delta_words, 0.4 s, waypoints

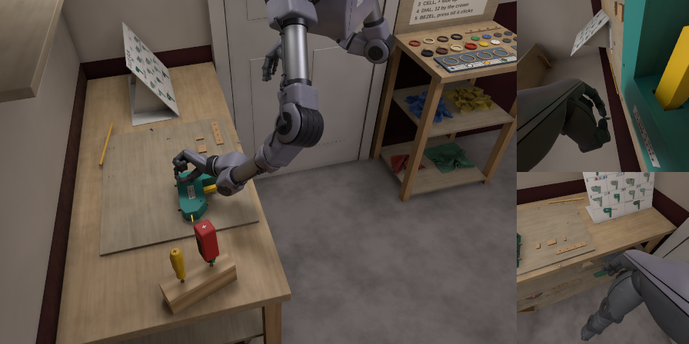R 47 796 1395, 11 82 -56, -83 39 41, 96, tips 15 -12 123, 26 105 124, 5 106 125, -16 106 122, -40 102 103. L -300 887 945, -86 43 -28, 39 20 -90, 0, tips 15 -37 108, 22 -55 109, 5 -44 68, -11 -41 61, -27 -39 55. Base. Camera 1846, -2 68 73, 100 4 0

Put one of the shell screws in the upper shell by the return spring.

R away 1 L right 6 down 29 near 3 tipnear 1 cw 5 tipright 6t501499500i500503498m500500501r500500500l500500500 B500500500
